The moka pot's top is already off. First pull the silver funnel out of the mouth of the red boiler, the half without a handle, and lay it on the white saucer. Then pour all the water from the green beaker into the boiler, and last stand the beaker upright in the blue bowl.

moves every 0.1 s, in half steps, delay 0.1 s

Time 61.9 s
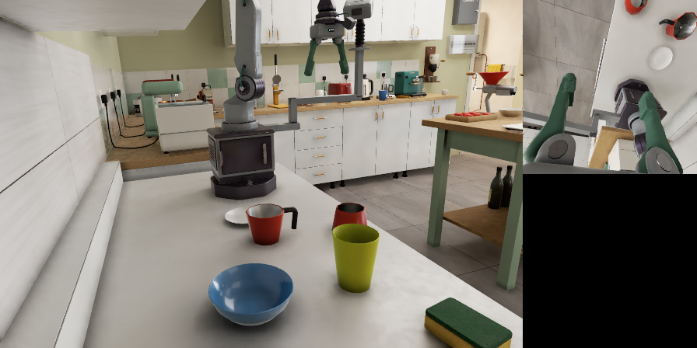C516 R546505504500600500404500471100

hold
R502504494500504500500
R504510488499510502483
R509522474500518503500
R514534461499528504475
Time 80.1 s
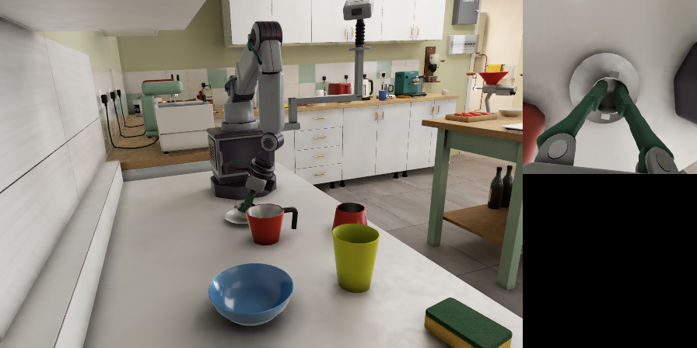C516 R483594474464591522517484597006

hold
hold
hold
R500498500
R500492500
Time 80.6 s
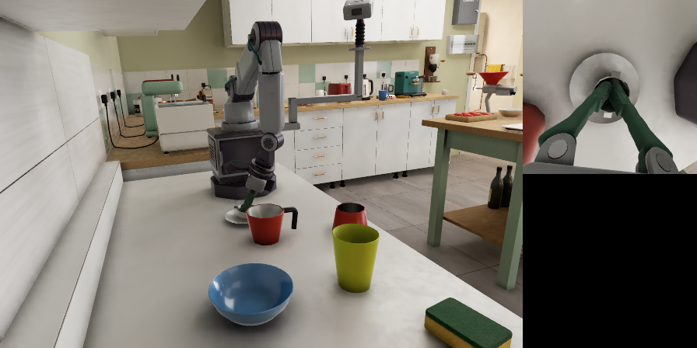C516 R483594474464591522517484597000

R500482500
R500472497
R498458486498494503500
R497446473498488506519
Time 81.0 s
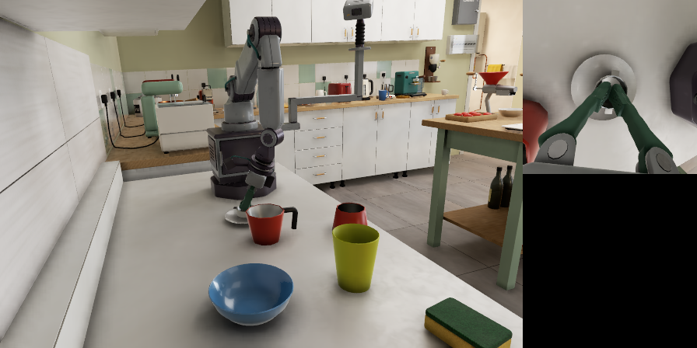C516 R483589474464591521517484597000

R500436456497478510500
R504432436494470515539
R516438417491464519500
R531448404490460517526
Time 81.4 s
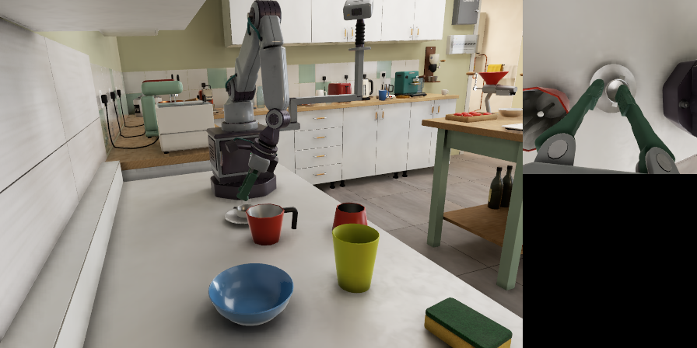C516 R483575463453588511500488599038

R552464397489456515500
R569480399489454512525
R583494407489454509500
R592498414489454509527
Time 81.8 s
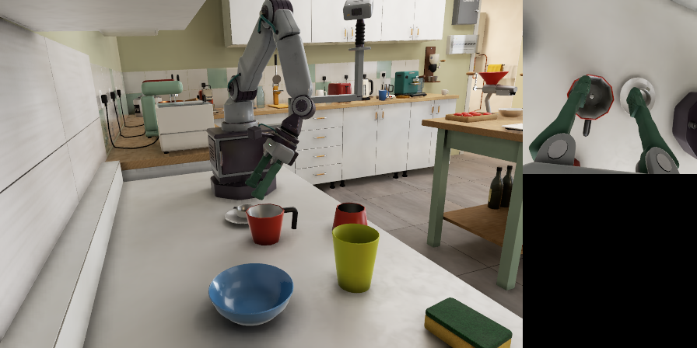C516 R495569441445582488470494595073

R600496420489454509500
R604492422487454511515
R605492423486454512500
R604496425486458512500
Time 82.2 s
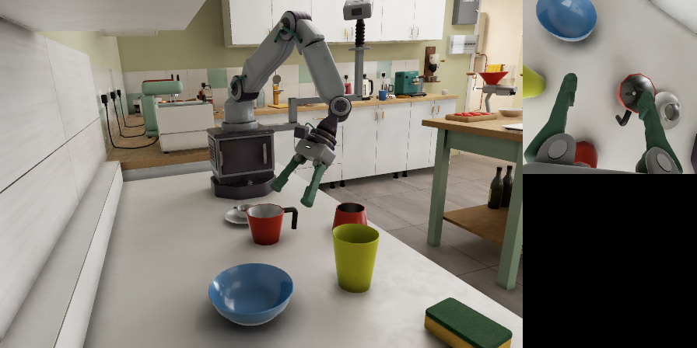C516 R516567424447576463440497580099

R600506427486460509500
R592520431485464507500
R575530441486470505500
R559534454490476503500
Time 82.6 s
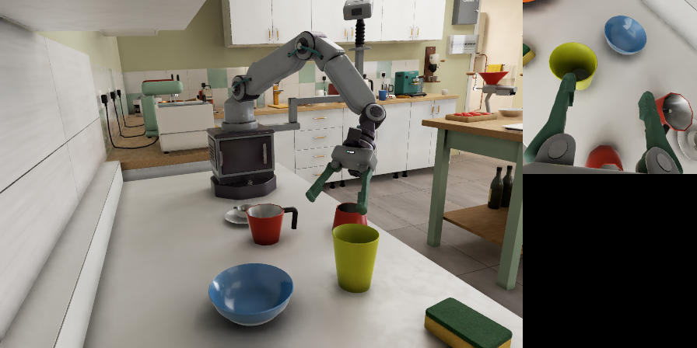C516 R536569408454568443421499562099

R541530468493482502500
R525522479496488502500
R513512489498492499500
hold
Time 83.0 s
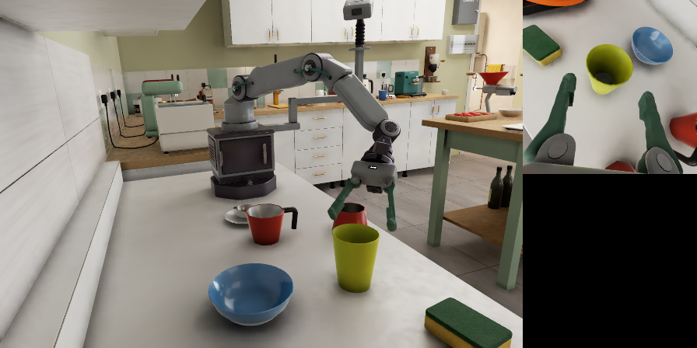C516 R543574402459564435415499553099

R500502500
hold
hold
hold
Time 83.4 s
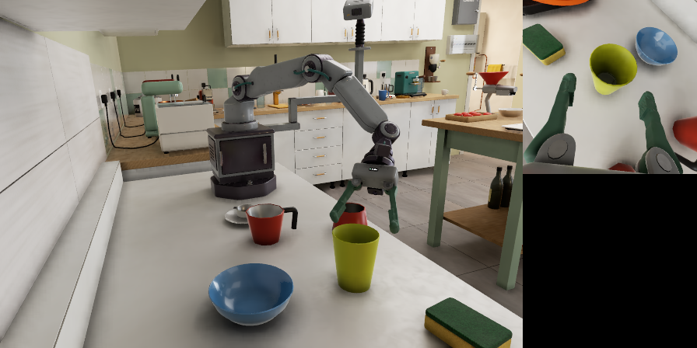C516 R544575402461565435414500552099

R498506493
R493514485
R486526478
R482534470
R480538466
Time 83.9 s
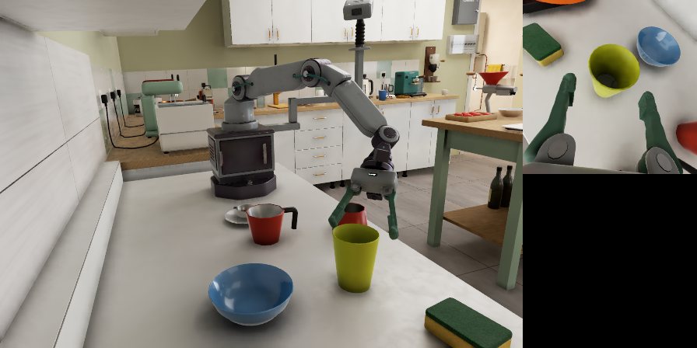C516 R542577399460565435414500552099

R481536464
R482532470
R486524478
R492516484
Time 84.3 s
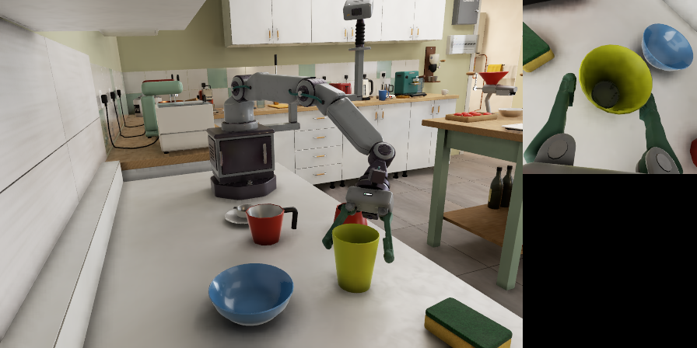C516 R538585392460565435415500552099

R494510491
R498504496
hold
hold
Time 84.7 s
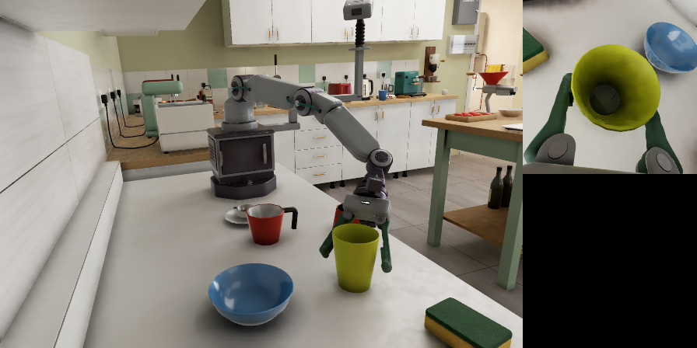C516 R536588390460565435414500552099

hold
R500500500500500500460
R500500500500500500460
R500500500500500500460
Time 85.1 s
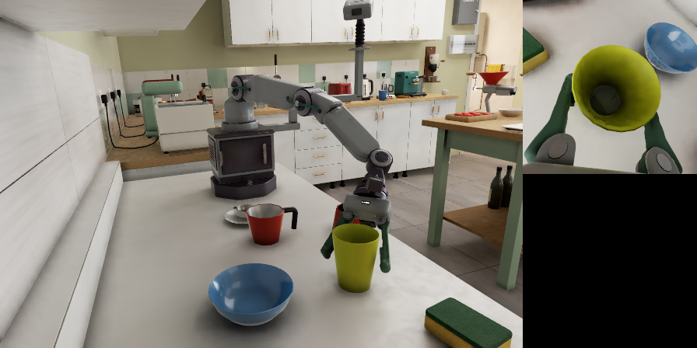C516 R536588390460565435414500552077

R500500500500500500460
R500500500500500500490
R500500500500500500490
R500500500500500500490
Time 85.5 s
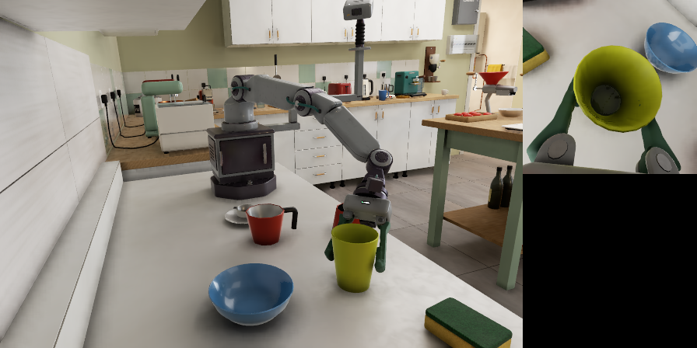C516 R536587390460564435414500552076

hold
hold
hold
hold
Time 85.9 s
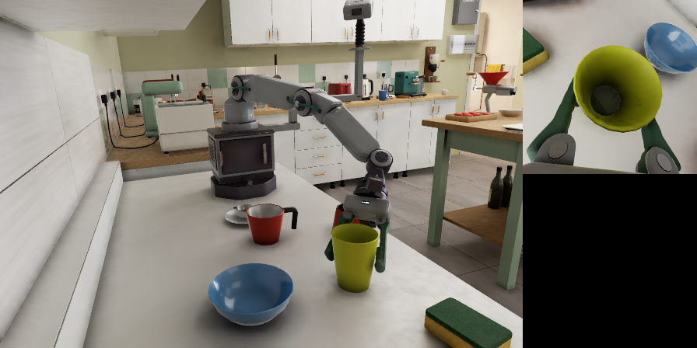C516 R536587390460564435414500552076

R500494500
R502488501
R505482504501502498500
R510480510502504497500
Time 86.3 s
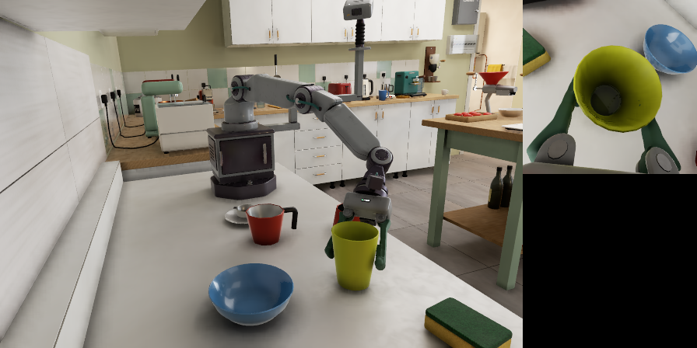C516 R537585390460565435415500552076

R517476520502508494500
R525474530503510490500
R531472542505514486500
R537474554509518484500
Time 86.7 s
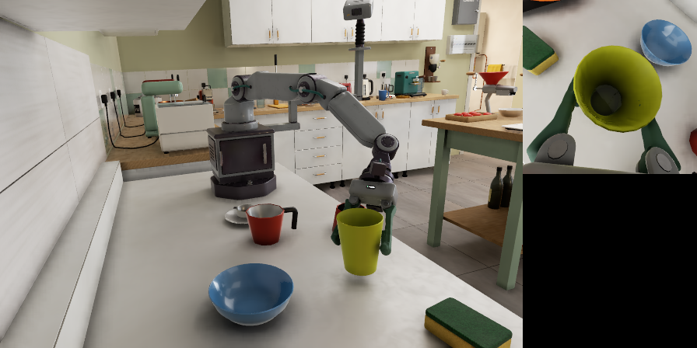C516 R541581395461568438418504557076

R543478566510522483500
R550482578512526479500
R550484584514528478500
R550486588515528479500
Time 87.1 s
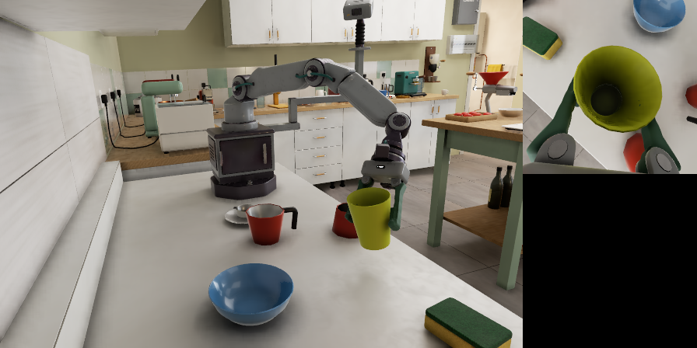C516 R552576412462579452432511573076

R547488591517528480500
R546488593517528480500
R543488593519526481500
R542490592520526483500
